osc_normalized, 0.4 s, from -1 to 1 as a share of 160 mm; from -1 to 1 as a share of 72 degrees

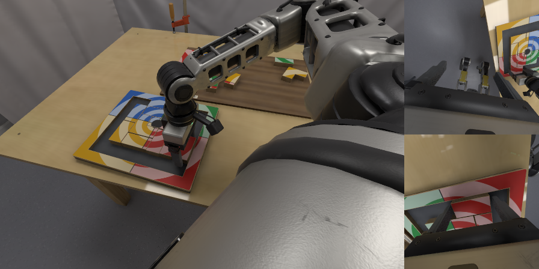R 317 -218 788, 0 0 -100, -46 89 0, 91. L 388 112 1068, 0 0 -100, 0 -100 0, 110. Base. Head -46 52. Camera 93 -54 1190, 43 -45 -78, -72 -70 0

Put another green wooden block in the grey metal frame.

[0.016, -0.036, 0.221, 0.000, 0.001, -0.028, -0.65, 0.000, 0.000, 0.000, 0.000, 0.000, 0.000, -1.00, 0.000, 0.000, 0.000, 0.000, 0.000]
